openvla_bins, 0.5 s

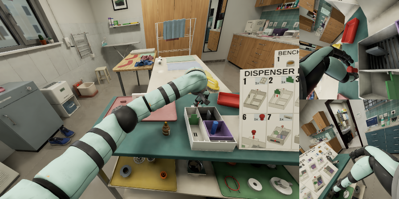R 510 148 -58, 3 -20 98, 100 -8 -5, 81, tips 13 -10 103, 18 89 104, 3 90 105. L 247 19 567, -3 69 73, -83 39 -40, 27, tips 12 -19 104, 20 -59 106, 6 -60 105. Base. Head 25 21. Camera 436, -11 -83 -55

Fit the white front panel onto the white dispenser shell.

128 128 128 128 128 128 255 128 128 128 128 128 128 128 128 128 86 100 136 103 113 98 94 128 129 128 128 127 128 128 127 128 128 128 128 128 128
